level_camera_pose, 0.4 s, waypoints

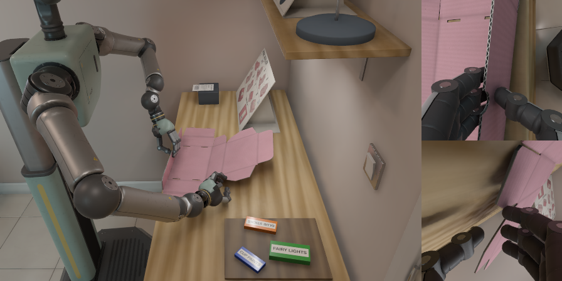R 14 858 945, 45 40 80, -59 -54 60, 18, tips 0 -18 142, 23 21 145, 0 18 145, -23 19 145. L -189 851 1153, 36 84 -41, -90 43 9, 0, tips 0 11 139, 23 -5 148, 0 -2 146, -23 1 145. Base. Camera 903, -2 57 82, 100 4 0
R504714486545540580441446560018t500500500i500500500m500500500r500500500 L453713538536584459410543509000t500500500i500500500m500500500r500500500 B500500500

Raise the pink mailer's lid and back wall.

R513711488549529582473415546031t500492503i500503502m500506502r500505502 L452715539536584460410542509000t500484493i500520489m500516492r500512493
